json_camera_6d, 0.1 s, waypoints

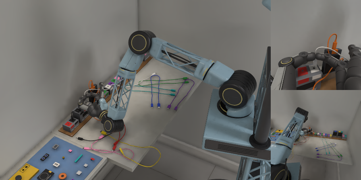R -282 33 2158, -61 -54 58, 79 -41 45, 0, tips 0 -12 158, 30 109 169, 0 8 161, -30 110 169. Base. Camera 2290, -2 -79 -61
{"arm": {"position": [-0.282, 0.033, 2.158], "rotation": [0.007, -0.733, -0.681, 0.792, -0.412, 0.451], "gripper": 0.000, "thumb": [0.000, -0.012, 0.158], "index": [0.030, 0.109, 0.169], "middle": [0.000, 0.008, 0.161], "ring": [-0.030, 0.110, 0.169]}, "base": [0.000, 0.000, 0.000]}

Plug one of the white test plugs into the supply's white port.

{"arm": {"position": [-0.282, 0.025, 2.151], "rotation": [0.005, -0.735, -0.678, 0.792, -0.411, 0.451], "gripper": 0.000, "thumb": [0.000, 0.001, 0.150], "index": [0.030, 0.108, 0.170], "middle": [0.000, -0.012, 0.147], "ring": [-0.030, 0.108, 0.169]}, "base": [0.000, 0.000, 0.000]}
